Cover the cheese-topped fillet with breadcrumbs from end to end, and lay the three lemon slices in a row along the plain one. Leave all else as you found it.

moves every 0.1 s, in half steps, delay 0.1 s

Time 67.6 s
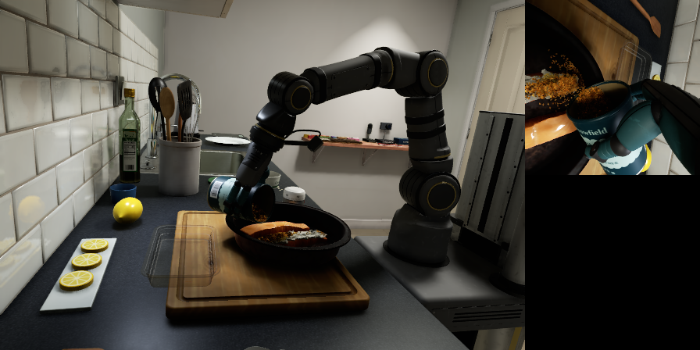C513 R499549405492584554448543426066t513501604i518579605m504580605e582481435

hold
hold
hold
hold
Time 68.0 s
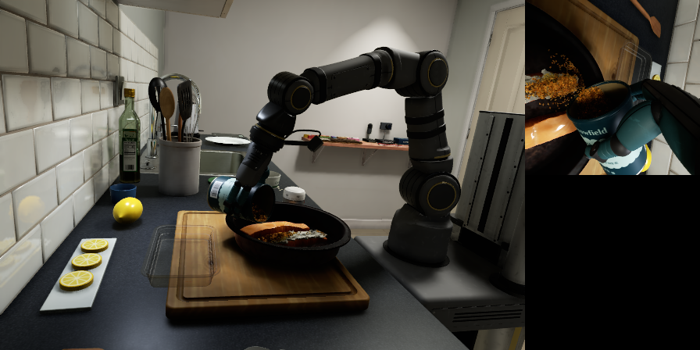C513 R499549405492584554448543426066t513501604i518579605m504580605e582481435

hold
hold
hold
hold
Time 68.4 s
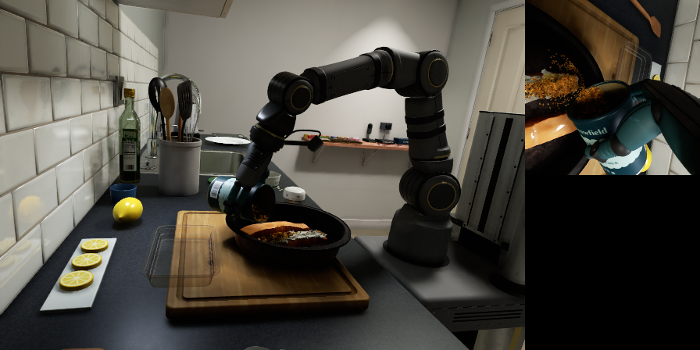C513 R499549405492584554448543426066t513501604i518579605m504580605e582481435

hold
hold
hold
hold
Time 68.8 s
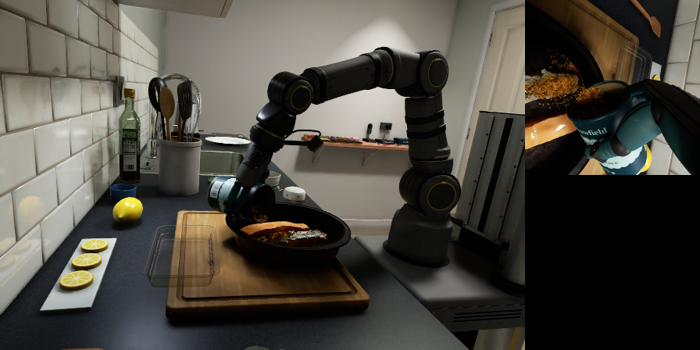C513 R499549405492584554448543426066t513501604i518579605m504580605e582481435

hold
hold
hold
hold
